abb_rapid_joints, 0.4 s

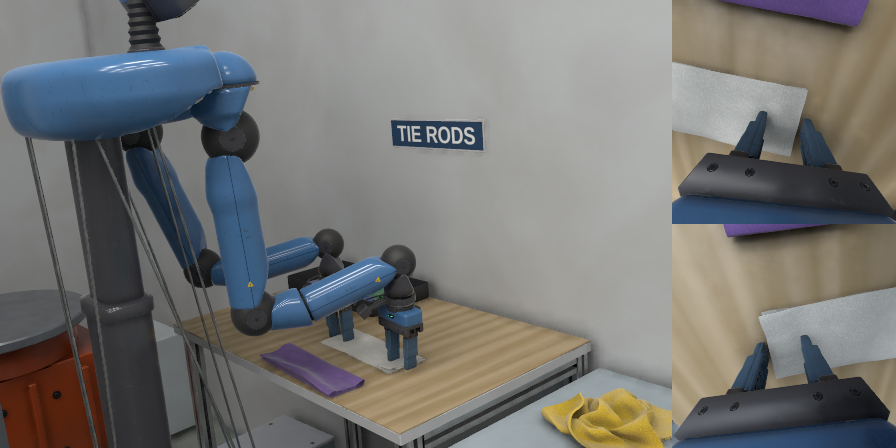R joints 26 -5 113 4 -109 -22, 366 -340 874, 1 7 -100, 5 100 7, 47. L joints -46 12 92 3 -101 44, 378 -111 875, 0 -8 -100, 5 100 -8, 47. Torso joints 737. Base. Camera -689 -1557 1544, 59 78 -22, 78 -61 -9
T_ROB_R: MoveAbsJ [26.1,-5.1,112.7,3.8,-109.0,-21.9], vmax, fine, tool0;
T_ROB_R: g_MoveTo 46.6;
T_ROB_L: MoveAbsJ [-46.0,12.3,92.0,3.2,-101.1,43.9], vmax, fine, tool0;
T_ROB_L: g_MoveTo 47.3;
Set_torso [736.5];
Set_base [0.0,0.0,0.0];

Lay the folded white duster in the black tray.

T_ROB_R: MoveAbsJ [25.9,-5.4,112.5,4.8,-108.8,-21.4], vmax, fine, tool0;
T_ROB_R: g_MoveTo 31.4;
T_ROB_L: MoveAbsJ [-46.2,12.6,91.0,3.8,-100.1,44.2], vmax, fine, tool0;
T_ROB_L: g_MoveTo 30.3;
Set_base [0.0,0.1,0.0];
